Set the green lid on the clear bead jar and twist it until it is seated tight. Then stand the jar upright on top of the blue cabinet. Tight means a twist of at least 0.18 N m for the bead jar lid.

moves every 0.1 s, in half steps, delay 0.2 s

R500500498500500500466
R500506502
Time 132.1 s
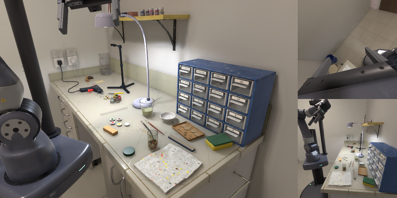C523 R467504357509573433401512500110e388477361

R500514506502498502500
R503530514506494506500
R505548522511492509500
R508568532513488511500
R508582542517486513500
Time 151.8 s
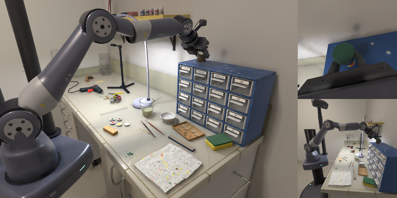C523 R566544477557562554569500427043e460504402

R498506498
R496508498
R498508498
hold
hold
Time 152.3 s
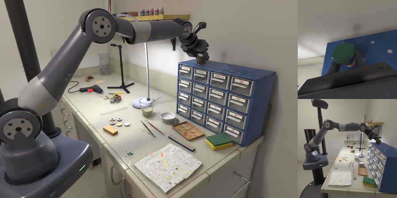C523 R566545477557561554569500427043e460504402

R498506498498500500529
hold
R498502498
R498494498
R498492498
R498494498
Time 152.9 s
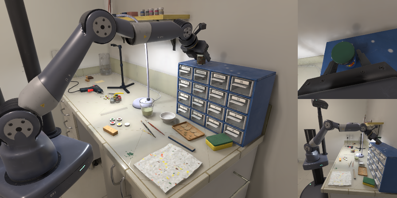C523 R566546477557562554569500427068e460504402

R494492494
R489486491
R479474481
R470462472
R462452464
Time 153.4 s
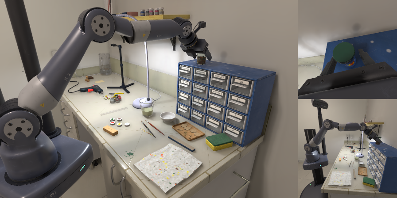C523 R565543476557562554569500427072e458501401

R458446460
R460450464
R466460470
R477472479
R485482487
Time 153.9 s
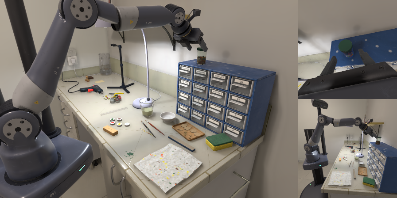C523 R555531467557562554569500427072e447490393

R494492492
hold
hold
hold
hold
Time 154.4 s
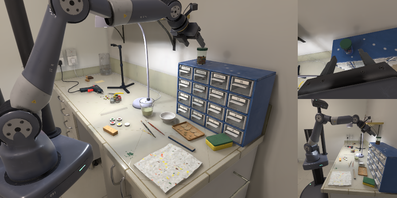C523 R553528464557562554569500427072e445489392

hold
hold
hold
hold
hold
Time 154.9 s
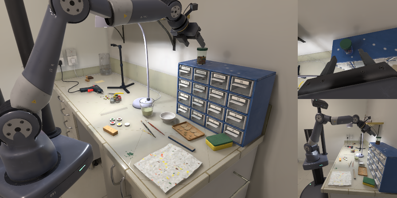C523 R553528464557562554569500427072e446489392

hold
hold
hold
hold
hold
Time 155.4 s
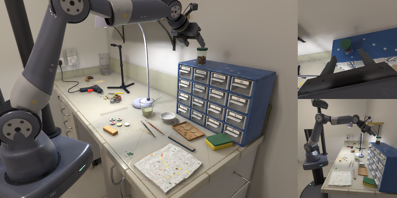C523 R553528464557562554569500427072e446489392

done
